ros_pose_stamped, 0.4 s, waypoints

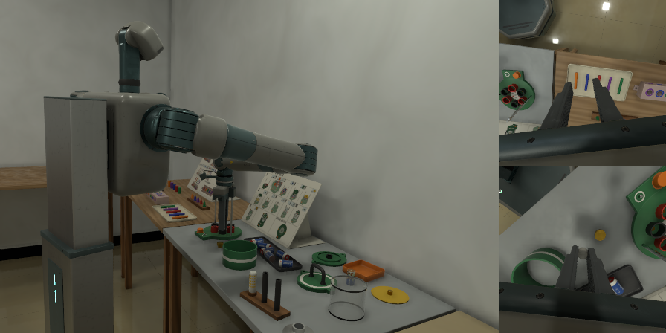R 436 -17 862, -1 -1 -100, 87 49 -1, 17. L 461 476 1077, 0 0 -100, 0 100 0, 38. Base. Camera -546 -1138 1348, 70 70 -16, 71 -70 4
right_pose: {position: {x: 0.4364, y: -0.0166, z: 0.8619}, orientation: {x: -0.503, y: -0.865, z: 0.007, w: 0.002}}
right_gripper: {position: 0.0167}
left_pose: {position: {x: 0.4612, y: 0.4756, z: 1.0770}, orientation: {x: 0.001, y: 1.000, z: 0.000, w: 0.001}}
left_gripper: {position: 0.0376}
base: {forward: 0.0000, left: 0.0000, turn_left: 0.000}

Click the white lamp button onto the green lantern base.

right_pose: {position: {x: 0.4606, y: 0.0945, z: 0.8386}, orientation: {x: -0.502, y: -0.865, z: 0.002, w: 0.001}}
right_gripper: {position: 0.0000}
left_pose: {position: {x: 0.4611, y: 0.4754, z: 1.0769}, orientation: {x: 0.001, y: 1.000, z: 0.000, w: 0.001}}
